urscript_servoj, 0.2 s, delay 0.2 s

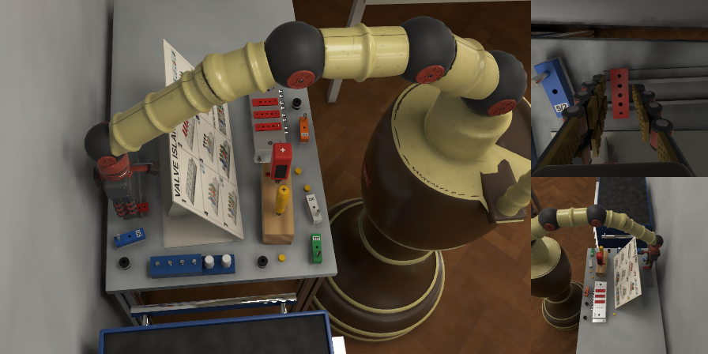R joints -3 57 19 52 0 51 0, 804 39 54, 1 -1 -100, 6 -100 1, 30. Torso joints 310. Base. Camera 616 617 1280, -11 -45 -89, -99 10 7
servoj([-0.0510, 0.9943, 0.3257, 0.9118, -0.0063, 0.8978, -0.0056])
rq_move(196)
set_torso([0.310])
set_base([0.000, 0.000, 0.0000])

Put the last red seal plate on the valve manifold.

servoj([-0.0499, 1.0251, 0.3305, 0.8973, -0.0066, 0.8778, -0.0063])
